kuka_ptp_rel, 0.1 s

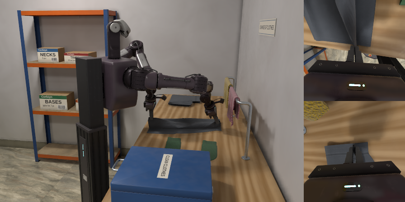R joints 84 39 -99 74 -57 -24 -7, 674 -271 56, 48 -15 -87, -72 -64 -28, 7. L joints 115 -4 -114 119 -66 7 158, 316 -13 94, 14 12 -98, -76 -62 -19, 2. Torso joints 686. Base. Camera -783 -1361 674, 61 75 -26, 77 -63 0

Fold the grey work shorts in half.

R: PTP_REL {A1 -0.55, A2 0.81, A3 0.08, A4 0.73, A5 1.45, A6 -0.09, A7 0.07}
R: GRIP(7.5)
L: PTP_REL {A1 -0.91, A2 -1.06, A3 -0.61, A4 -0.39, A5 0.33, A6 -1.17, A7 0.28}
L: GRIP(0.9)
